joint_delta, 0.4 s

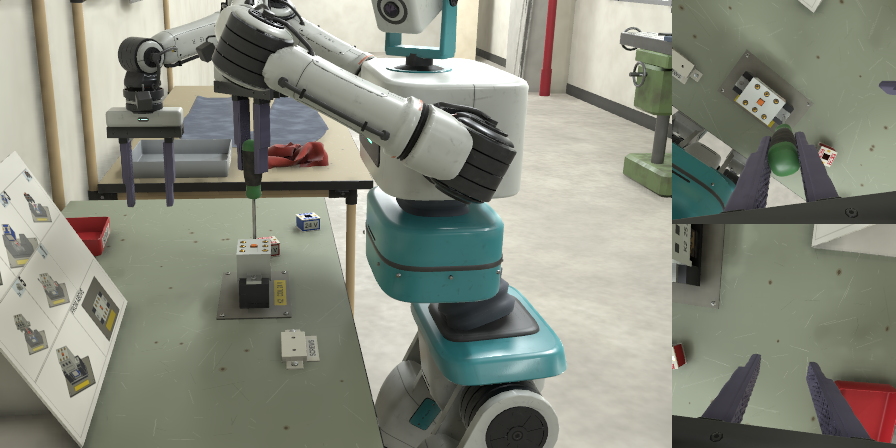R joints 122 33 -124 86 -62 79 -46, 514 -212 131, 0 0 -100, 100 -3 0, 58. L joints 116 -7 -84 83 115 -96 -42, 326 -115 217, 0 0 -100, 71 -70 0, 29. Torso joints 319. Base. Camera 332 1204 538, -11 -94 -31, -99 11 1

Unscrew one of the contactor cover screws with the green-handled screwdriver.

R500500500499500500499500 L557501439499562555966490 B500500500
